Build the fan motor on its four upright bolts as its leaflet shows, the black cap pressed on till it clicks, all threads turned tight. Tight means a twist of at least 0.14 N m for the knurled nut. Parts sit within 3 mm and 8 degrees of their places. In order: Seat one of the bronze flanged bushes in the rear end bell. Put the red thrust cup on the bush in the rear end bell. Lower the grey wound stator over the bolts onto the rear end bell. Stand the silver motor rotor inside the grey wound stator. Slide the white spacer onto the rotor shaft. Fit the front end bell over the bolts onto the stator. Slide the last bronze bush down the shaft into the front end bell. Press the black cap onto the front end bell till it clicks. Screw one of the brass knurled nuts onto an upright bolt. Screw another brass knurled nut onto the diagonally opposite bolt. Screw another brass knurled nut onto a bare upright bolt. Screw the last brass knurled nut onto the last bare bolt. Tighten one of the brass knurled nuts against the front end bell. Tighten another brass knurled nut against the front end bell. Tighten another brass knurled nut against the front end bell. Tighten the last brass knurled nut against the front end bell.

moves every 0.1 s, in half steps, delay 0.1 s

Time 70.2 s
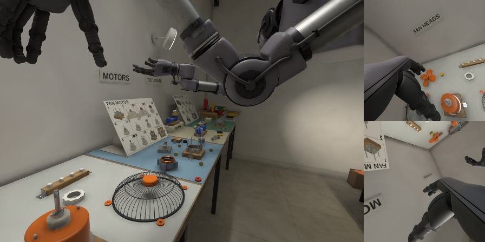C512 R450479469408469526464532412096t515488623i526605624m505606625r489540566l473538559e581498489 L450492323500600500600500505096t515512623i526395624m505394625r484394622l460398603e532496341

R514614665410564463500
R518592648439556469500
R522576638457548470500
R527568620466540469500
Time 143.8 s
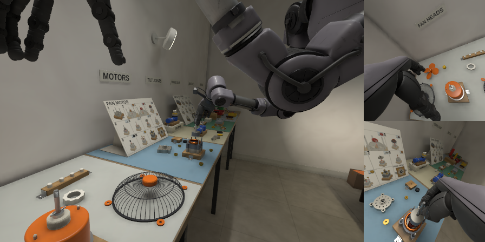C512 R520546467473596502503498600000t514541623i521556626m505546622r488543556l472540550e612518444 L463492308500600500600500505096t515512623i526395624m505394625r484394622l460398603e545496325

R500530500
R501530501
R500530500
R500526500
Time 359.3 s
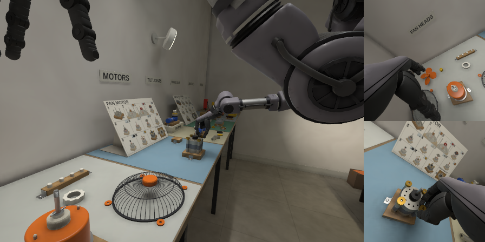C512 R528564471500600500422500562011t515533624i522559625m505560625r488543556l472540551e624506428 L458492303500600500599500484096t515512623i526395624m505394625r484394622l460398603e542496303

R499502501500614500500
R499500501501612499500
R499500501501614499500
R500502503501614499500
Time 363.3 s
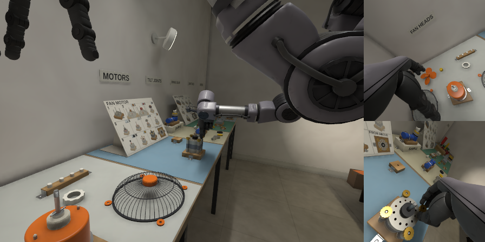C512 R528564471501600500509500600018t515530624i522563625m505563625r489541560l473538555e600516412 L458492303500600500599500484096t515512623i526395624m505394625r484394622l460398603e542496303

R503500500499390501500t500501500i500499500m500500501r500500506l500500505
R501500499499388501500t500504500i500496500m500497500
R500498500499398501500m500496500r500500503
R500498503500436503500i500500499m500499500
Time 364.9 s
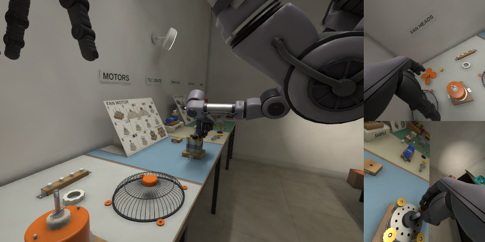C512 R528564472499600500568501573013t514533624i522560625m505561625r489540559l473538554e581511411 L458492303500600500599500484096t515512623i526395624m505394625r484394622l460398603e542496303

Rt501499500i500501500
Ri500501500m500501500
Rt502499500i500502500
R497500500500494500500m500501500
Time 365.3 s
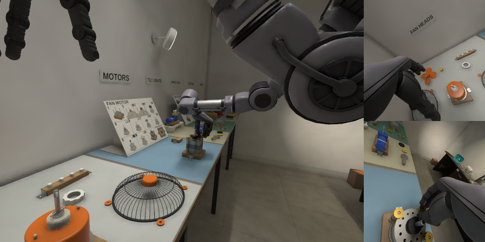C512 R528564472499600501586500550016t513531624i522562625m505562625r489540560l473538555e573507412 L458492303500600500599500484096t515512623i526395624m505394625r484394622l460398603e542496303

R497500500500456500500t502498500i500501500
R496502499499414499500
R500502497500394497500
R503502497501390499500
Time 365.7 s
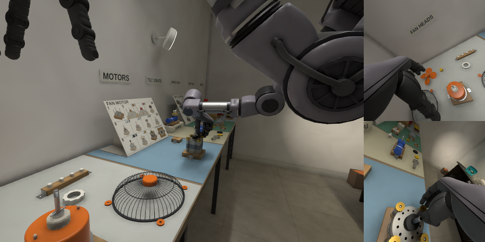C512 R528564472499600500565500576016t515532624i522563625m505563625r489541560l473538555e582512411 L458492303500600500599500484096t515512623i526395624m505394625r484394622l460398603e542496303

R501500499501390501500
R501500499500386500500i500501500m500501500r500500503l500500502
R501500499500388500500r500500504l500500503
R501500499499386501500t500501500i500500501m500499500r500500505l500500504
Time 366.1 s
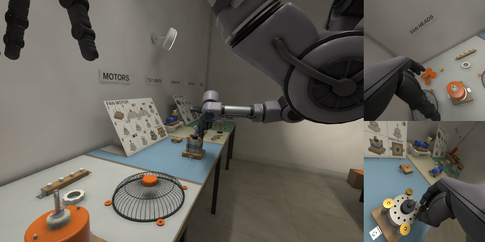C512 R528564471501600501489500599019t515530624i522563625m505564625r489540561l473538556e607516414 L458492303500600500599500484096t515512623i526395624m505394625r484394622l460398603e542496303

R503500500499388501500t500504500i500497500m500496500
R501498501499396501500i500496500
R499500501499436501500t500501500i500499500m500500501
R499500501499486501500t500506498i500497499m500499499r500500499l500500499
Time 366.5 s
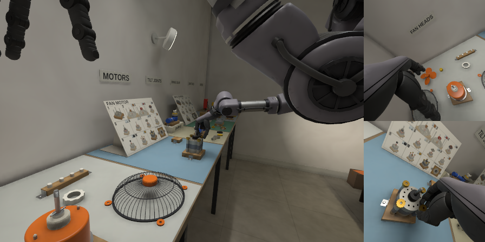C512 R528564471501600501419500559015t515532624i522562625m505562625r489540566l473538559e624505429 L458492303500600500599500484096t515512623i526395624m505394625r484394622l460398603e542496303

R500502500499544501500t501512496i500495498m500496498r500500497l500500497
R499502501499588501500t500507498i500498499m500498499
R496500502499610501500t501507498i500497499m500498499r500500497
R497500503500612500500t501508498i500496499m500497499r500500497l500500498
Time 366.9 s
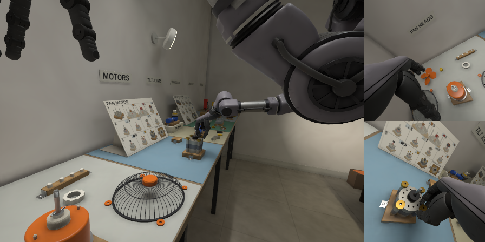C512 R528565471500600500435500576013t515533624i522560625m505561625r489540564l473538557e621509424 L458492303500600500599500484096t515512623i526395624m505394625r484394622l460398603e542496303

R499500501500614500500t502510497m500496498l500500498
R499500501501612499500t502512497i500495499m500495498r500500497l500500498
R500500503501612499500t502512496l500500498
R500500503501616499500t501509498i500496499m500496499
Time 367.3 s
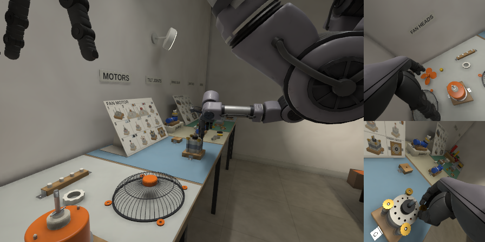C512 R528565471499600500512500599012t515533624i522560625m505561624r489541560l473538555e601516412 L458492303500600500599500484096t515512623i526395624m505394625r484394622l460398603e542496303

R500500503500614497500t500503499i500499499m500499499r500500501l500500501
R500500500500604497500t500499500i500501500m500501500
R501498499499566499500
R501498499499518499500t502499500i500501500m500501500
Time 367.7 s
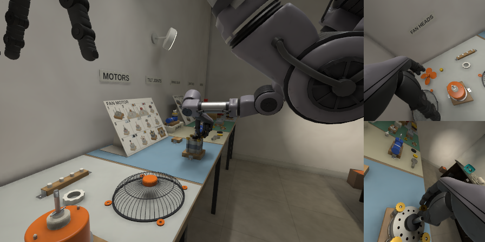C512 R528565472499600501581500559014t513533624i522561625m505562625r489540560l473538555e576508411 L458492303500600500599500484096t515512623i526395624m505394625r484394622l460398603e542496303

R500500500500460497500t502499500i500501500
R497502500501414499500t502499500
R500502497500394500500
R503502497500388500500
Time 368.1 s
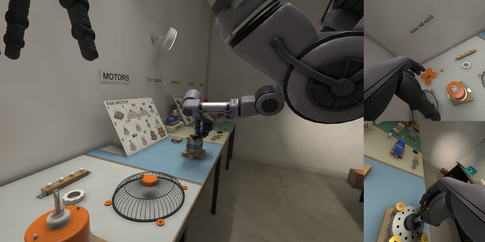C512 R527564472499600501565500576016t514532624i522562625m505563625r489541560l473538555e582512410 L458492303500600500599500484096t515512623i526395624m505394625r484394622l460398603e542496303

R501500499501390499500
R501500499500390500500r500500501
R500500500499390501500i500501500r500500502l500500502
R501500501499388501500i500500501m500500501r500500506l500500504
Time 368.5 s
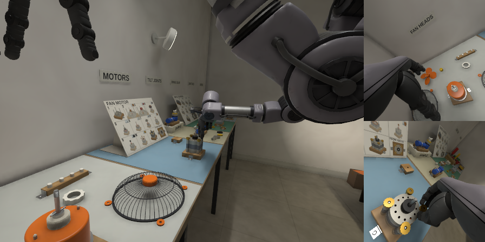C512 R528565471500600500488500599017t515531624i522562625m505563625r489541560l473538555e607516414 L458492303500600500599500484096t515512623i526395624m505394625r484394622l460398603e542496303

R501500499499388501500t500503501i500497501m500496501l500500504
R503498500499398501500i500496500r500500503
R501496501500436503500t500504499i500497499m500498499
R499498501500482503500t501509497i500496498m500496498r500500497l500500498
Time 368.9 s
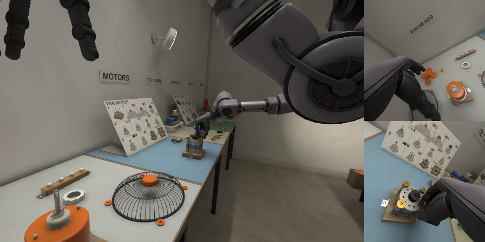C512 R528565471501600501420500560015t515532625i522561626m505562626r489540566l473538559e624506428 L458492303500600500599500484096t515512623i526395624m505394625r484394622l460398603e542496303

R499502499497542500500t501511496i500495498m500496498
R499500501497588500500i500496499r500500497l500500497
R497500503500610500500t501512496i500495498m500495497r500500497l500500498
R497500503501616501500t501513496i500494498m500494497l500500498
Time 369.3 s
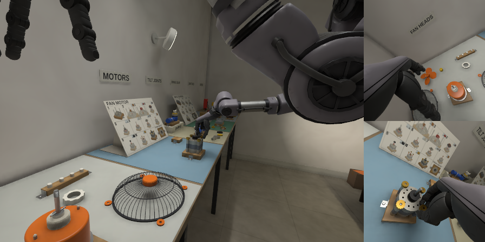C512 R528565471500600500434500575012t515533624i522560625m505561625r489540563l473538557e621509425 L458492303500600500599500484096t515512623i526395624m505394625r484394622l460398603e542496303

R497498503500612500500t501514496i499493498r500500497l500500498
R499498501501614499500r500500497l500500498
R499498501501614499500l500501498
R500500503501612499500t501511497i500496499m500495499
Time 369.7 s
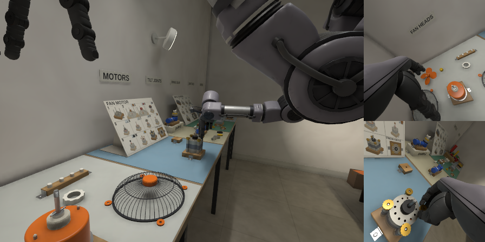C512 R528565471499600500513500599012t515533624i522559625m505561624r489541559l473538555e600516412 L458492303500600500599500484096t515512623i526395624m505394625r484394622l460398603e542496303

R500500503499612499500t501503499i500498499m500498499r500500501l500500501
R501498501499608499500t500499500i500501500m500500499
R501498499500568497500m500500499
R500498497500518497500t501499500i500501500m500501500
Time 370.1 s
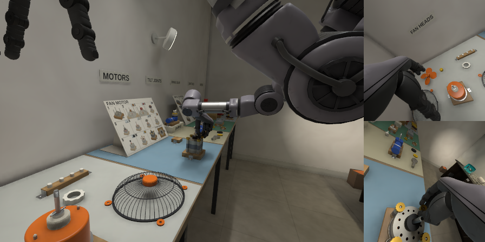C512 R528565472499600500581501559013t514533624i522560625m505562625r489540559l473538555e576508411 L458492303500600500599500484096t515512623i526395624m505394625r484394622l460398603e542496303

R499500499500458500500t502499500i500501500m500501500
R497502500500414500500t501498500i500502500m500502501
R500502497500394497500t501497500m500502500
R503500497501390499500t500497500
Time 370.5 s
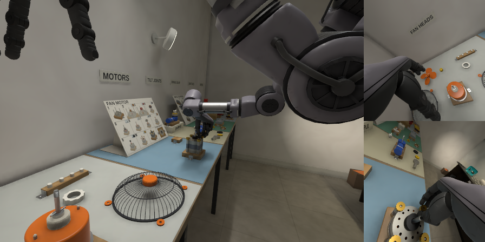C512 R528564472499600501565500576016t515532624i522562625m505563625r489541560l473538555e582512410 L458492303500600500599500484096t515512623i526395624m505394625r484394622l460398603e542496303

R501500499500386500500r500500501
R503500500500388500500i500501500r500500502l500500501
R500500500500386500500m500499500r500500504l500500503
R501500499499388501500t500501500i500498500m500500501r500500506l500500504
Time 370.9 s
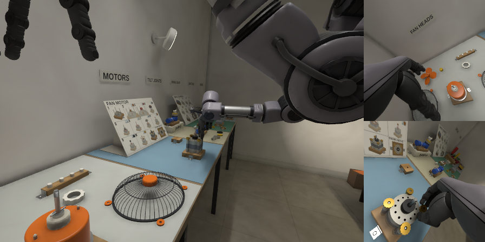C512 R528565471500600501489500599020t515529624i522563625m505565625r489541560l473538555e607516414 L458492303500600500599500484096t515512623i526395624m505394625r484394622l460398603e542496303

R503500500499386501500t500504500i500496500m500496501
R501498501499398501500
R501498501499434501500t500501500i500499500m500499500
R500498500499482501500t500506498i500497499m500498498r500500499
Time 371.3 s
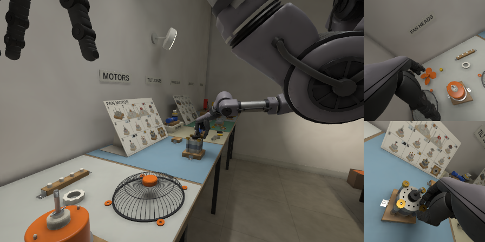C512 R528565471501600501420500560015t515532624i522561625m505562626r489540566l473538559e624506428 L458492303500600500599500484096t515512623i526395624m505394625r484394622l460398603e542496303

R499500501499542501500t501512496i500494498m500495497r500500497l500500497
R499502501499590501500t501514495i499493497m500494497
R499500501499610501500r500500497
R497500503500614500500t502513496m500494498r500500497l500500498
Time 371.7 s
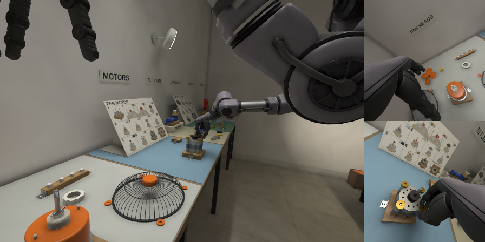C512 R528565471500600500435500576012t515533623i522560625m505561624r489541564l473538557e621509424 L458492303500600500599500484096t515512623i526395624m505394625r484394622l460398603e542496303

R497500503501614499500l500500498
R499500501501614499500r500500497l500500498
R500500503501612499500l500501498
R500500503500612497500t502510497i500495499m500496498
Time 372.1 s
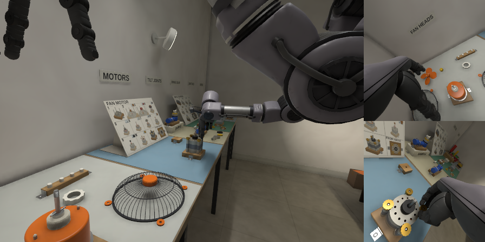C512 R528565471499600500513500599012t514533623i522559624m505561625r489541561l473538554e600516412 L458492303500600500599500484096t515512623i526395624m505394625r484394622l460398603e542496303

R501500501499612499500t501503499i500499499m500499499r500500501l500500501
R500498500500606500500t500499500i500501500m500501500
R501498499500566497500
R501498499500526497500t501499500i500501500m500501500
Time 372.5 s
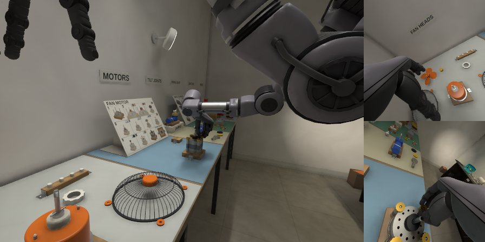C512 R528565472499600501580501560014t514533623i522560624m505562624r489541560l473538554e576509411 L458492303500600500599500484096t515512623i526395624m505394625r484394622l460398603e542496303

Rt502499500
hold
R497500500499494499500
R497500500499456499500
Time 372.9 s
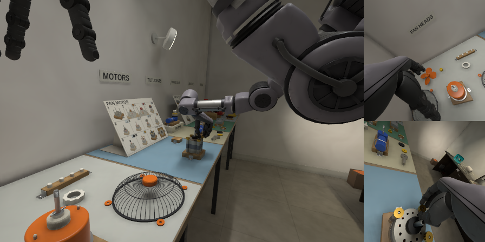C512 R528564472499600501586500550016t513531624i522562625m505563624r489541561l473538555e573507412 L458492303500600500599500484096t515512623i526395624m505394625r484394622l460398603e542496303

R497500500500414500500
R500502497501392499500t501499500
R501502499501388499500
R501500499500390500500
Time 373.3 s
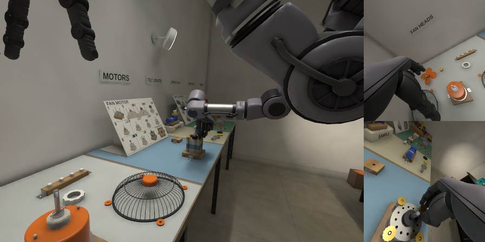C512 R528564472499600500557500582016t515532624i522562624m505563625r489541561l473538555e588514410 L458492303500600500599500484096t515512623i526395624m505394625r484394622l460398603e542496303

R501500499500386500500
R501500499500386500500
R501500499499390501500t500500501i500501501m500500501r500499505l500499505
R501500501499388501500t500503501i500498501m500496501
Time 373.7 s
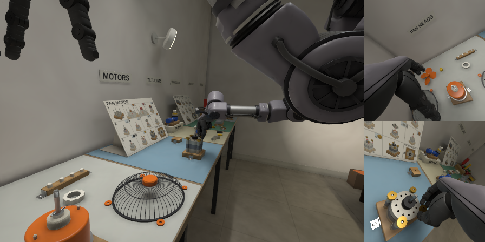C512 R528565471501600501468499595017t515531624i522562624m505563625r489541561l473538555e612514417 L458492303500600500599500484096t515512623i526395624m505394625r484394622l460398603e542496303

R501500501499396501500
R501498501499436501500t501505499i500498499m500497499l500501500
R500498500499484501500t501511496i500496498m500496497r500501498l500500498
R500500500499542501500t501513495i500495498m500496497r500500497l500500497
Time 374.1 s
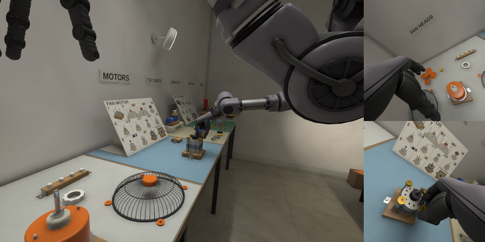C512 R528565471500600501415500552014t515532625i522561625m505561626r489540565l473537559e625504430 L458492303500600500599500484096t515512623i526395624m505394625r484394622l460398603e542496303

R499500501499588501500t500513496m500495498r500500497
R496498502500608500500i500494498r500500497l500500498
R497498503500612500500t501512496m500493497r500500497l500500498
R497498503500612500500t502513496i499493498l500500498
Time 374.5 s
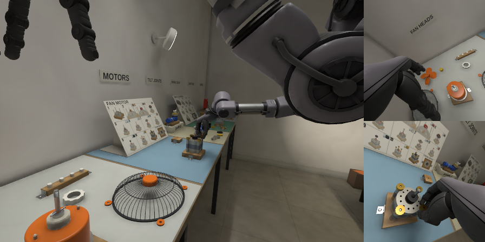C512 R528565471500600500452500588012t514534624i522560625m505561625r489540562l473537556e617512421 L458492303500600500599500484096t515512623i526395624m505394625r484394622l460398603e542496303

R499498504501614499500r500501497l500500498
R500498503501614499500
R500498503501612499500t501510497i500496499m500495498r500500498l500500499
R500500503499612499500t500503499i500499499m500498499r500499501
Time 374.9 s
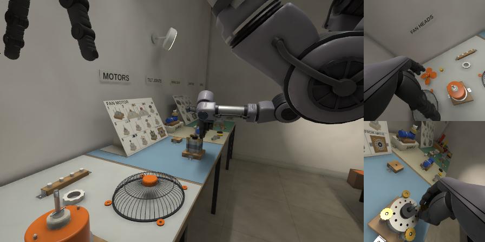C512 R528565472499600500533500594012t515534624i522560625m505561625r488541558l473537554e594515411 L458492303500600500599500484096t515512623i526395624m505394625r484394622l460398603e542496303

R501498501499604499500t500499500i500501500m500501500r500499502l500500501
R500498500500568497500
R501498499500516497500i500501500m500501500
R499500499499458499500t502499500i500501500
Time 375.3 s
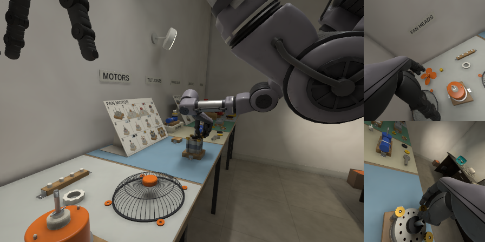C512 R528564472499600501586500551015t513532624i522561625m505563625r489540560l473537554e573507412 L458492303500600500599500484096t515512623i526395624m505394625r484394622l460398603e542496303

R499502499499412499500t501498500i500502500m500502500
R503502497499394499500i500501500m500501500
R501502499500388500500
R500500500501388501500
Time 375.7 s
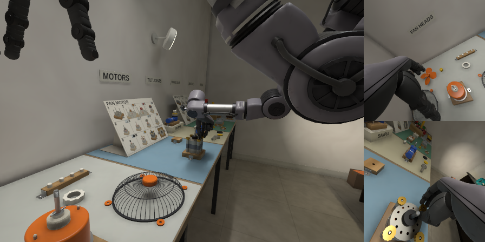C512 R528565471500600500549500587018t515531624i522563625m505564625r489540560l473537555e588514410 L458492303500600500599500484096t515512623i526395624m505394625r484394622l460398603e542496303

R501500499500390500500t500499500r500500503l500500502
R503500500500390500500i500501500r500500504l500500503
R501500501500388500500t500501500i500500501m500499500r500500506l500500504
R501500499499390501500t500504500i500497500m500495500l500500503
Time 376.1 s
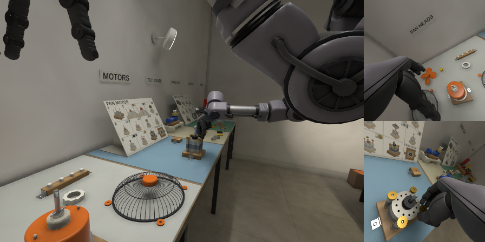C512 R528565471501600501467499594019t515530624i522563625m505564625r489540562l473537556e613514417 L458492303500600500599500484096t515512623i526395624m505394625r484394622l460398603e542496303

R501500499499398501500i500496500
R501498501499434501500t501504499i500498499m500498499r500501500
R500498503497484503500t501509498i500497499m500497498r500500497l500501498
R499500501497542503500t501512496i500495498m500496497l500500497
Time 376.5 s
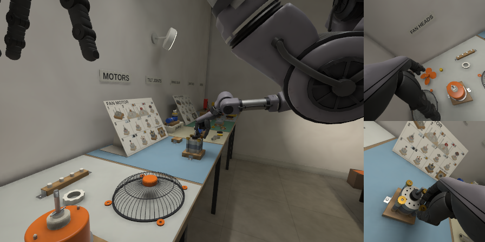C512 R528564471501600502415500552014t515532624i522561625m505561625r489540566l473537559e625504430 L458492303500600500599500484096t515512623i526395624m505394625r484394622l460398603e542496303

R499500501499588501500t500510497i500497499m500497499r500500497
R496500502500608500500t500510497i500496499m500497499r500500497l500500498
R497500503500614500500t501511497m500495499r500500497l500500498
R497500503500614500500t502512496i500495499m500494498r500500497l500500498
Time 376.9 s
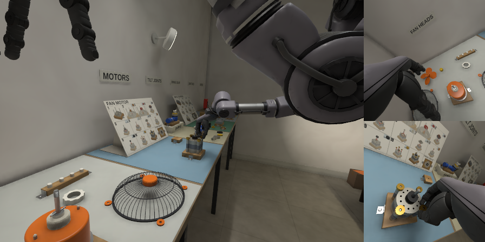C512 R528565471499600500451500587013t514534624i522560625m505562625r489540562l473538556e617512421 L458492303500600500599500484096t515512623i526395624m505394625r484394622l460398603e542496303

R499500504501614499500r500500497l500500498
R500500503500612497500t503514495i500494498m500493497l500501498
R500500503499616499500t502511497i500496499m500495498
R501500501499614499500t500504499i500499499m500498499r500500501l500500501
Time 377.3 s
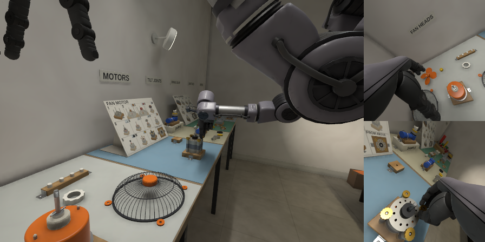C512 R528565472499600500522500598012t514533624i522560625m505561625r489540559l473538554e594515411 L458492303500600500599500484096t515512623i526395624m505394625r484394622l460398603e542496303

R500498500500604497500t499500500i500501500m500501500
R500498500500568497500t500499500
R501500499500516497500i500501500m500501500
R501502499500458500500t502498500i500501500m500501500
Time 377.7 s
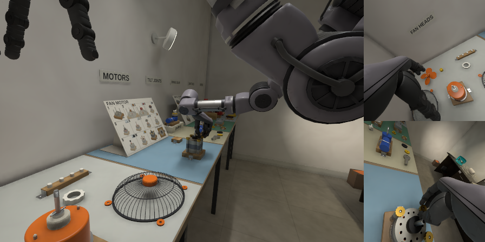C512 R528564472499600500586500552014t512533624i522561625m505563625r489540560l473538555e573507412 L458492303500600500599500484096t515512623i526395624m505394625r484394622l460398603e542496303

R499502499500412500500i500502500
R501502496501394499500t501498500
R501500499501390499500t500498500
R500498500500390500500t500499500r500500501l500500501
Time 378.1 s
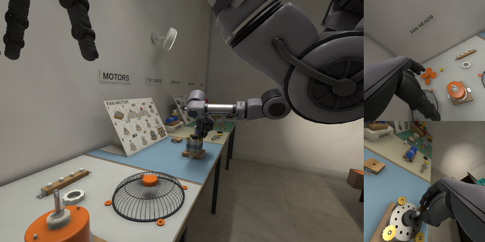C512 R528565471500600500548500588017t514531624i522563625m505564625r489540560l473538555e588514410 L458492303500600500599500484096t515512623i526395624m505394625r484394622l460398603e542496303

R500500500500390500500r500500503l500500502
R501500499500388500500i500501500r500500504l500500503
R503500500500386500500t501501500i500500501m500499500r500500505l500500504
R503498500499386501500t501504500i500497500m500495500r500500504
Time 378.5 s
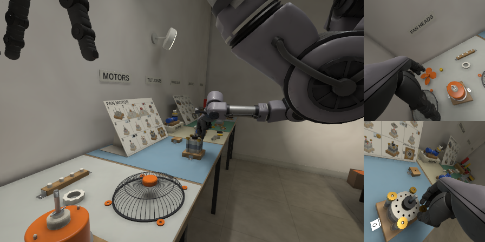C512 R528565471501600501479500598019t514530624i522563625m505564625r489540562l473538556e612514417 L458492303500600500599500484096t515512623i526395624m505394625r484394622l460398603e542496303

R501498499499398501500i500496500
R500498500500434503500t500499500i500499500m500500499
R499498501497482503500t500504498i500498499m500499498r500500499l500500499
R499500501497542500500t500511497i500495498m500497498r500500497l500500497
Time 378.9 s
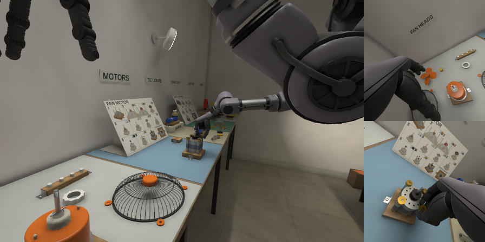C512 R528564471500600502415499552015t516531624i522561625m505561625r489540566l473538559e625504430 L458492303500600500599500484096t515512623i526395624m505394625r484394622l460398603e542496303

R499500501500588500500t501514496i500494498m500494498
R497500500501610501500t501511497i500495499m500496499r500500497
R497500503501614501500t502511496i500495498m500495498r500500497l500500498
R497500503500612500500l500500498
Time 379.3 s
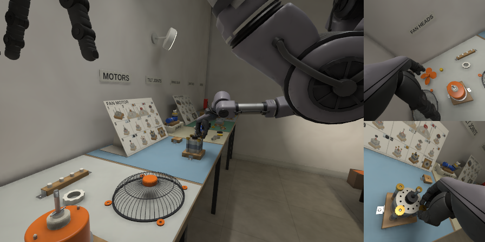C512 R528565471500600500452500588012t515533623i522560625m505561624r489540563l473538557e617512421 L458492303500600500599500484096t515512623i526395624m505394625r484394622l460398603e542496303

R499500501500612500500t502513496i500494498m500494498r500500497l500500498
R499500501501614499500l500501498
R499500501500614497500t501509498i500496499m500496499
R499500501499612499500t500503499i500499499m500499499r500500501l500500501
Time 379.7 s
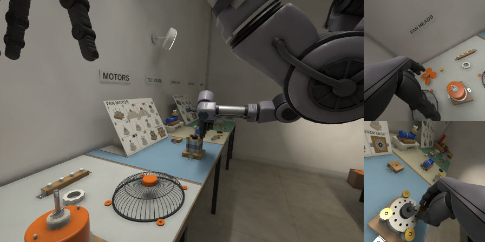C512 R528565472499600500533500594012t515533623i522560624m505560624r489540560l473538554e594515411 L458492303500600500599500484096t515512623i526395624m505394625r484394622l460398603e542496303

R500498500500606500500t500499500i500501500m500500499
R501498499500566497500m500501500
R501498499500524497500
R499500499
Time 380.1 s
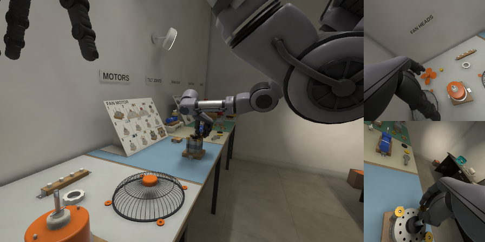C512 R528564472499600501584501554014t513532623i522561625m505562624r489540560l473538555e573507412 L458492303500600500599500484096t515512623i526395624m505394625r484394622l460398603e542496303

hold
R497500500499494499500
R497500500499454499500t502500500
R497502500500412500500t502500499
